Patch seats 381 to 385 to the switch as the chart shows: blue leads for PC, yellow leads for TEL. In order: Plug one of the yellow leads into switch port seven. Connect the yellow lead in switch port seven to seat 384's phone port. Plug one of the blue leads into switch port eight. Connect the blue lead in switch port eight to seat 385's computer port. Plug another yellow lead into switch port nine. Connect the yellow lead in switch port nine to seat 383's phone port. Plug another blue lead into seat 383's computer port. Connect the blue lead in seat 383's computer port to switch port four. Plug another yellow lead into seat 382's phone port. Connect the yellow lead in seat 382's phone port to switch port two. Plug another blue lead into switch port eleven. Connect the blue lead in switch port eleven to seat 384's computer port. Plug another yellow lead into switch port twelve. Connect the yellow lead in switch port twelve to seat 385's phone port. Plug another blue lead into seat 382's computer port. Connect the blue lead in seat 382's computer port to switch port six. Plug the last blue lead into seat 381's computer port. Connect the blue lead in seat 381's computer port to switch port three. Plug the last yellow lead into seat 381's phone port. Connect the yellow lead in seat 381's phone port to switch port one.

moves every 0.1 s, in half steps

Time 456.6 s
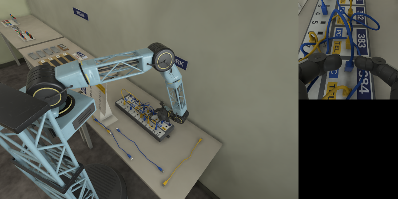C543 R525740466437554555568505573019t500478658i530624658m500520660r470624658e521596428

Rt500505500m500495500r500501499
hold
Rt500504500m500495500
Rt500503500m500495500
Rt500503500m500495500
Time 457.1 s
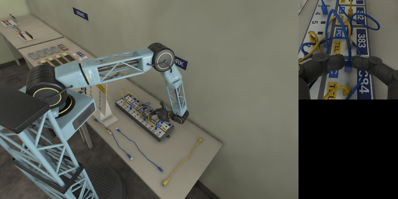C543 R525740466437554555568505573008t500483658i530624658m500514660r470623659e521597428

Rt500504500m500495500
Rt500504500m500495500
Rt500499500m500499500
Rt500504497i500499500m500492496r500500499
Rt500509494i500496503m500485491r500496503
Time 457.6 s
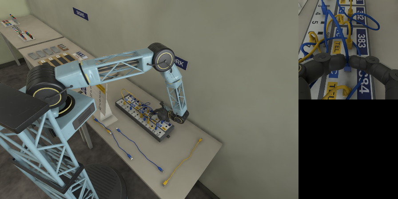C543 R525740466437554555568505573003t500485658i530623659m500510660r470622659e521596428

Rt500513493i500492506m500481488r500493506
R500498500t500512493i500493506r500493505
Rt500509495i500495504m500486492r500494504
Rt500505497i500497502m500491495r500494504
Ri500497502r500492505
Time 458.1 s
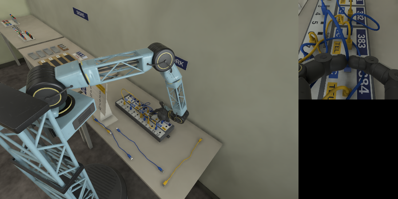C543 R524740466437554555568505573000t500486658i530611668m500509660r470611668e521596428

Ri500497502r500492505
R500500500i500498501
R500502500i500498501r500495503
R500508500
R498512499t500506497i500496502m500490495r500497501
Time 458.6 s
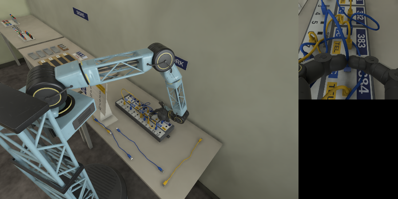C543 R525740466437554555568505573000t500486658i530607671m500509660r470602674e521597428

R498516499t500507496i500496502m500488493
R497520501t500509495i500496502m500486492r500498500
R497520501t500510495i500495502m500484491r500496501
R498518499t500511494i500495502m500483490r500495502
Rt500512494i500495502m500481489
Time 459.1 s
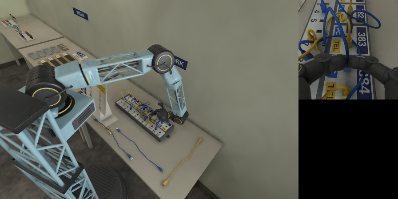C543 R524742467437554555568504573000t500486657i530599674m500509660r470596675e522599427

Ri500495502
hold
hold
R500512500
R501506498
R501500498
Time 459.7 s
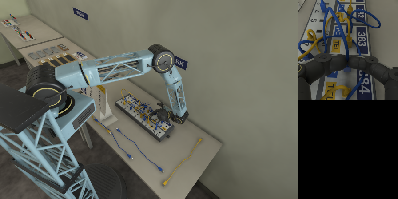C543 R524742467437554555568505573000t500486658i530595676m500509660r470595676e522598427

R501496498
hold
Rt500511494m500483489
Rt500507496i500498501m500488493r500499501
Rt500506497m500490495
R497500501i500499500
R497500501
Rt500505497i500504498m500492495r500503498
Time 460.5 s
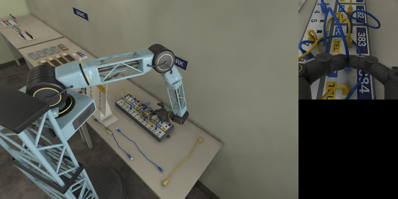C543 R525742466437554555568505573000t500486658i530593676m500509661r470594677e522598427

Rt500499498i500516492m500500497r500515492
Rt500492499i500519490m500509499r500521488
Rt500490500i500523486m500512500r500522487
Rt500490500i500519487m500512500r500517488
Rt500495500m500506500r500512490
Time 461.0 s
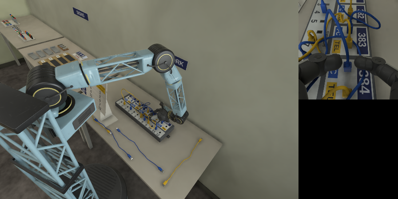C543 R524742466437554555568505573021t500477658i530621660m500521660r470620661e522598427

Rt500498500m500502500
hold
R501500498i500502498
hold
Ri500503498
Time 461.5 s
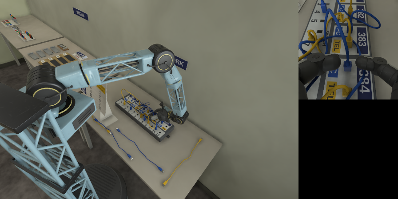C543 R524742466437554555568505573023t500476658i530622659m500522660r470625657e522598427

Ri500503497
Ri500502498
hold
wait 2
R501490503502500497500t500498500m500502500
R504478505505500496500
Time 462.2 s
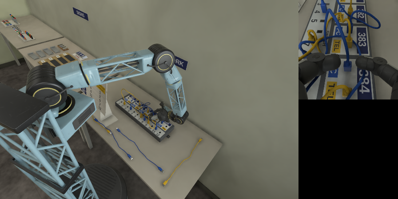C543 R525741466437554556568504573023t500476658i530625657m500522660r470625657e522597427

R514458515505500496500
R524442526e488456512
R523416525501500498500e484434512
R513398514e480416507
R508386498500494500500
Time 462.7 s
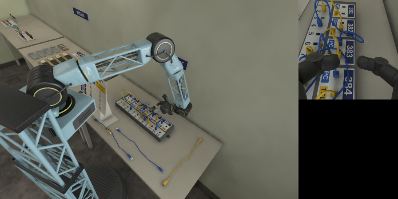C543 R529723471439555557568500573027t500474658i530625657m500524660r470625657e519582428

R506386485496486502500
R512398468493474505500
R519412448487460506500e480468518
R537440429484452500500e486494524
R554468420484448491500e492510521
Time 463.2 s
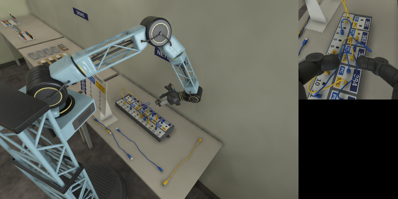C543 R534698460426558535547507588027t500474658i530625657m500524660r470625656e513567431

R566498415490448481500e503520511
R573518418498450476500e507524504
R575532423504450473500e509524501
R576540429510450471500e509522496
R579544432511450469500e511520493
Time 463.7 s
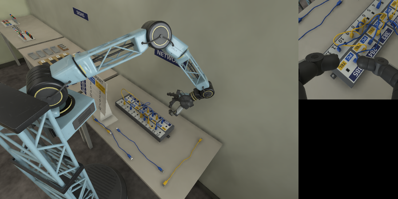C543 R552703439433574503506501600027t500474658i530625657m500524660r470625656e514572431

R582546435513452470500e512522491
R583552442512452472500e512522488
R582558446512454472500e515526486
R583562453512456472500e516530484
R584566459514460471500e518534481
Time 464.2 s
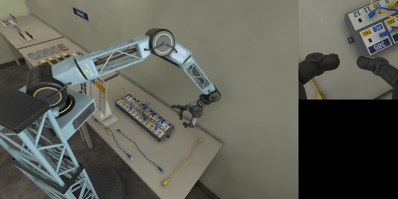C543 R574716424454588489465493593027t500474658i530625657m500524660r470625656e519579427

R585572469514464471500
R584574475515466470500
R582578483516470468500
R581578487517474466500
R584578491517476466500
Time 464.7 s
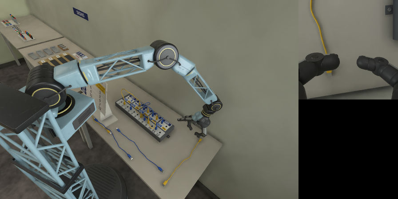C543 R596735418480598492438494579027t500474658i530625657m500524660r470625656e524590419

R581574492516478468500
R567564493514484471500
R548552493510490478500
R525532496505494487500
hold
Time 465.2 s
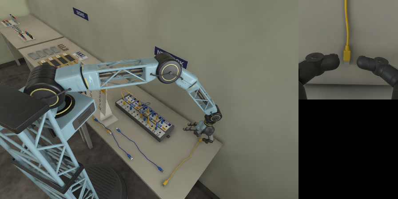C543 R612750417500600501428499570027t500474658i530625657m500524660r470625656e528601410

hold
R498500499501500498500
R500504500
R503518502
R504532505
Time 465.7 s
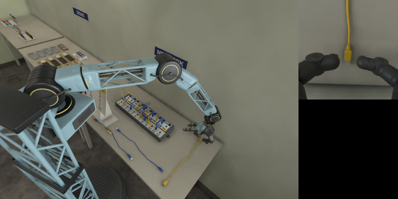C543 R612751417501600502428500569027t500474658i530625657m500524660r470625656e528602410

R504546505
R503548506
R501540503e497544510
R502522501e498526508
R502508501e500510500
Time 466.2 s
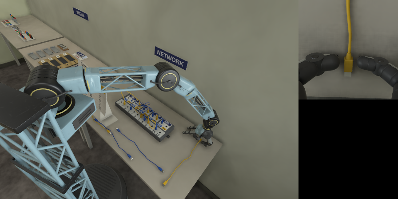C543 R613761418501600501428500569026t500474657i530625657m500524660r470625656e528612411

hold
Rt500499501
Rm500501501
Rt500502501m500499501
Rt500505501m500496501
R497502501
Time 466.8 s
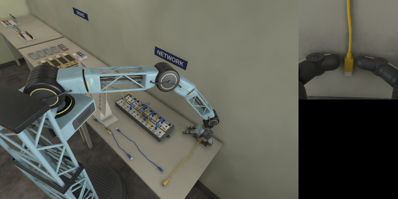C543 R613761418501600501428500569024t500476657i530625657m500523659r470625656e528612410

Rm500496501
Rt500503500m500495500
Rt500503500m500495500
R499502497t500503500m500495500
Rt500503500m500495500
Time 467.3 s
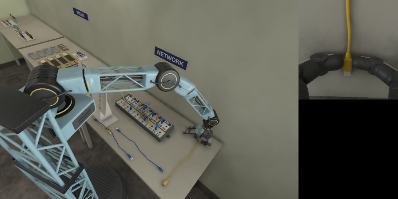C543 R613761418501600502428500569013t500480658i530625657m500516660r470625656e528612410

R498502499t500498500i500499501m500500499r500499501
Ri500497502r500497503
Ri500497503
R498502499501500498500t500499500i500497502r500497503
R498502499508500493500m500499500
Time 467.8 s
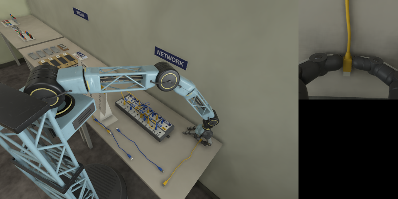C543 R613761418502600502428500569014t500479657i530622659m500516659r470622659e528612410

R500500500518500489500t500500501i500498502r500498501
R500500500526500483500r500499500
R499502502531500479500r500499500
R497502501531502479500i500499500
R497502501530502480500
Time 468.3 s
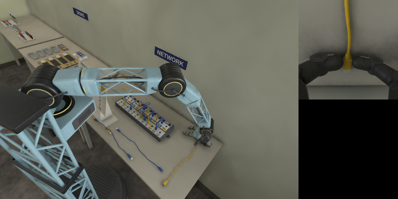C543 R613761418518595525428495569013t500480657i530622659m500516659r470620660e532603390

R499504502529502482500
R499506502527502481500
R499506502525502480500
R499508502524502482500
R501508503524502482500
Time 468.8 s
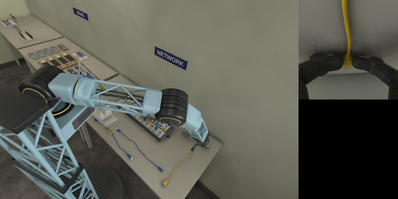C543 R613760419531584545428490568013t500480657i530621660m500516659r470620660e531609356

R500508504524502482500
R501510503521502484500
R502508504517504487500m500499500
R502508504511504490500
R502508504t500499501
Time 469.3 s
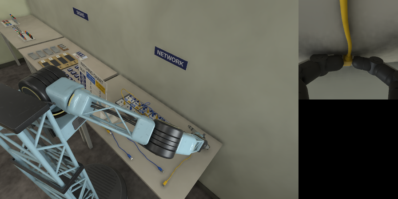C543 R613760419539574555428487568013t500481656i530620661m500516660r470620660e524625333

hold
hold
R503482502t500502500i500501499m500493497r500499501
R502452501499498497500t500508497i500499501m500485492r500497503e497462482
R502416492497484498500t500514493i500497502m500478486r500495504e499436478
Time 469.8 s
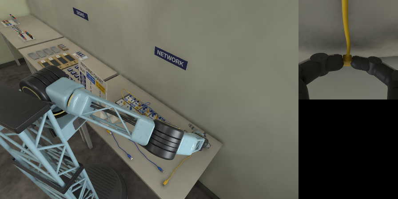C543 R614753420538573556426488567009t500481657i530617664m500513659r470619662e523622330

R499396478495468501500t500513493i500495504m500481488r500492506e497422477
R495390465492460507500i500494504m500480488r500492506e493420473
R490392457489458510500t500513492i500496502m500478486r500492505e487424474
R484394451487460511500i500497502r500492505e492422486
R483394450484462512500t500515492i500494504m500476486r500492505e492416498
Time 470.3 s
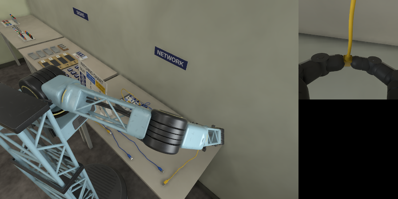C543 R610726409514580558409488539008t500482656i530609669m500514659r470607670e521602324

R477398452481462512500i500492505r500492505e496412514
R477398452477460512500i500495503r500492504
R476398454468460511500r500493504
R480402456462460510500i500499501r500494503
R489408463457460507500
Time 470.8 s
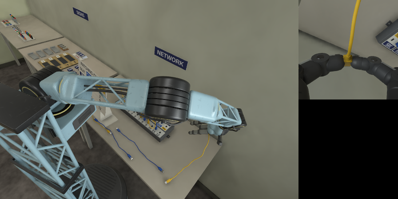C543 R604701397491593536401486510008t500482657i530604673m500513659r470597676e520577332

R497414470454462503500
R508418482453464498500i500502498
R515420490450466494500i500504497r500499500
R518420497448468490500i500503498
R517420503447470488500i500497501
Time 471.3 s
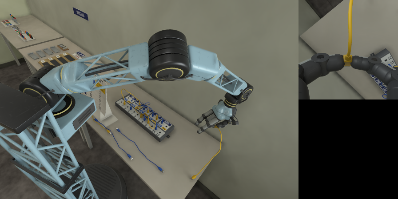C543 R608680391491599491402490484008t500482657i530606671m500513659r470594676e520557356

R507426508446474485500
R492438514447476483500
R462470517453482482500i500495502
R435504516460486481500
R417536519468488484500i500495502
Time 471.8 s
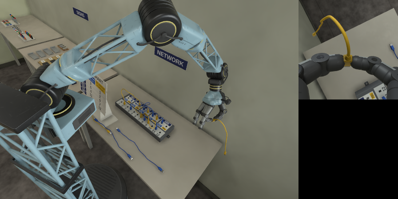C543 R600672394511588454405496470008t500482657i530598675m500513659r470594676e513541381

R412556527475490488500
R412566539478490490500
R415570546482488492500
R418568549483486493500
R420566550485484494500
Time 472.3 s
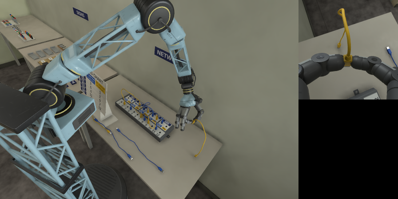C543 R578690404525577441409499459008t500482657i530595676m500513659r470595676e509540403

R420566553485484494500e494530585
R420566553488482493500e494536582
R418568554490480494500e490538585
R419566552490478494500e486540587
R417564547492478493500e484544583
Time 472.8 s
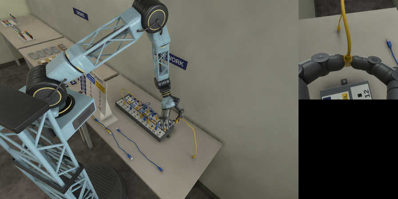C543 R557707418540569440417499444008t500482657i530595676m500513659r470595676e506549426

R416566541494478494500e484548579
R417570535496478495500e484554574
R423578529497480498500e488566572
R448592518498486499500e502584557
R474600508e515598539
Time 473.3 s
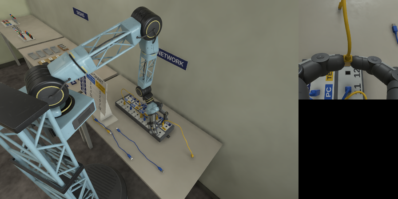C543 R540728426552566445428500431008t500482657i530595676m500513659r470595676e503565445

R493592500500498500500
R498572499
R497540501
hold
hold
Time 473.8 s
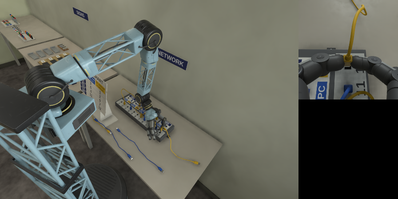C543 R539741426552565446428500430008t500482657i530595676m500513659r470595676e506580450

R502498497
hold
hold
hold
R496504500496500502500
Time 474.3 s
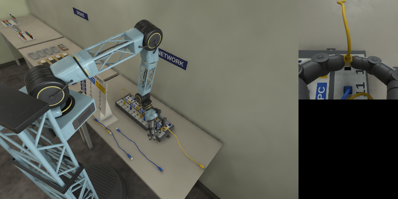C543 R539741425552566446428499430008t500482657i530595676m500513659r470595676e506580449

R493510500494502503500
R495512501495502501500
R499508502
R500508500
R501508498
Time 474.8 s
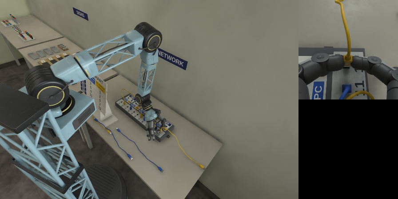C543 R538743425551565443427496431008t500482657i530595676m500513659r470595676e506583450

R501510498
R500508500e505510496
hold
hold
hold
